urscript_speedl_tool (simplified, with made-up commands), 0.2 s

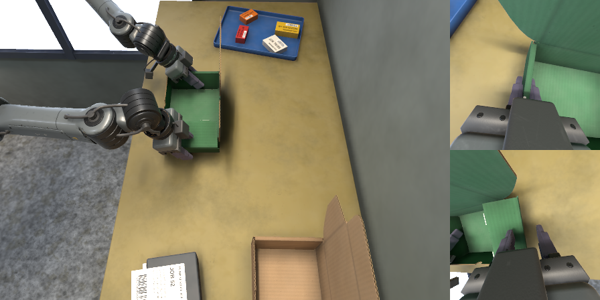R -99 703 431, 34 93 17, 1 17 -98, 48. L -84 768 712, 60 80 0, 1 -1 -100, 13. Base. Camera 800, 0 86 51, 100 0 0

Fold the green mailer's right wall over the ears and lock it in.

right: speedl(in_tool([0.001, -0.080, 0.014, -0.02, 0.02, 0.00]), a=5)
right: rq_move(92)
left: speedl(in_tool([0.000, 0.000, 0.000, 0.00, 0.00, 0.00]), a=5)
left: rq_move(244)
set_base([0.000, 0.000, 0.00])
